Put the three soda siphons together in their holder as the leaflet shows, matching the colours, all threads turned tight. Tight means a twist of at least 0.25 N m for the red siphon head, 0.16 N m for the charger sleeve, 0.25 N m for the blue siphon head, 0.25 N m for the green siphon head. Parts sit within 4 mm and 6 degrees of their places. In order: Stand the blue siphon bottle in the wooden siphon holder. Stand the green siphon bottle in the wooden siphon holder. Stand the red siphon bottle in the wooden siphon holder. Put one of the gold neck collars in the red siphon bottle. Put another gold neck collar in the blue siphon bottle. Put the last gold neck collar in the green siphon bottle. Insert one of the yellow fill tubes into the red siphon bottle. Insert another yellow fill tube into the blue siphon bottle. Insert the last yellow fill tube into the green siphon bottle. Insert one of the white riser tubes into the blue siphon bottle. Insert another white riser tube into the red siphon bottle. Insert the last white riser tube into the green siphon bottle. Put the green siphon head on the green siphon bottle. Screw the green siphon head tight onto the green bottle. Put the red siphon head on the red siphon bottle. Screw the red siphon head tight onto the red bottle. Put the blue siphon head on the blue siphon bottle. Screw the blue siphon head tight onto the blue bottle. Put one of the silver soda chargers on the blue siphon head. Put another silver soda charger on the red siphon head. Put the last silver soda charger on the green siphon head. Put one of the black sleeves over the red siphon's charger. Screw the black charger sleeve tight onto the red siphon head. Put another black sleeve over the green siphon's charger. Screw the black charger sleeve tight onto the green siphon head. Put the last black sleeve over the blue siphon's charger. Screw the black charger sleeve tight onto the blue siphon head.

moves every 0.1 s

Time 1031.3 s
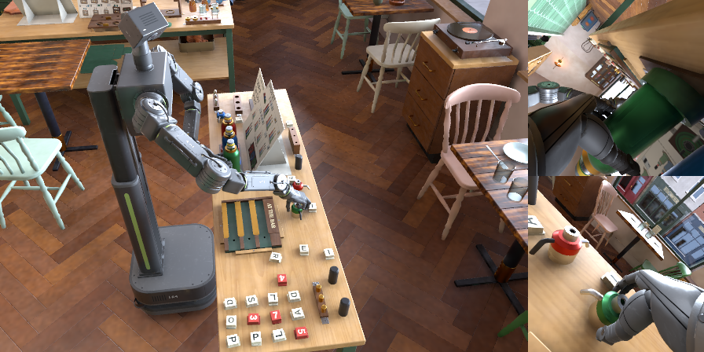C541 R534816561500600500598500522057t512504605i520574605m505574605r492534556l482533550e457733519 L462797619599500512488500599079t512506604i518415605m503414605r489414602l477415587e413764704

Ri500495500m500495500 Li500505500m500504500r500504500l500501501
Rt500504500i500495500m500495500 Lt500496500i500505500m500505500r500504500l500499500
Rt500504500i500495500m500495500 Lt500497500i500501500m500505500r500504500l500502501
Ri500495500m500495500 Lt500502500i500499500m500505500r500504500l500504502
Rt500504500i500495500m500495500 Lt500497501i500503501m500501500r500506500l500506503
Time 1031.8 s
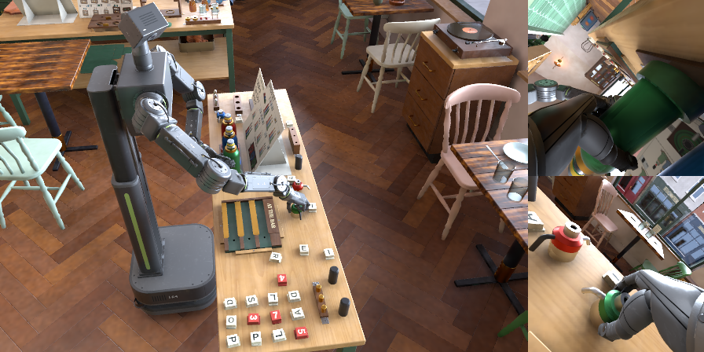C541 R534817561500600500598500522045t513509605i520567605m505566605r492534556l482533550e457734520 L465797619599500512488500599069t512501605i518419605m503420605r490420602l476418589e414764704

Rt500503500i500499500m500498500 Lt500486501i500508501m500502500r500501500l500506502
Rt501512498i499495499m500495498r500500498l501500499 Lt501476500i500513501m500504500r500502500
Rt501521496i499491498m500491497l501500498 Lt501475499m500505500l500501500
R499497500t501523496i499490498m500490497r500500497 Lt501477499i499512501m500506500r500504500l501501501
R499487500t501524495i499488498m500488497l501500498 Ll501502501
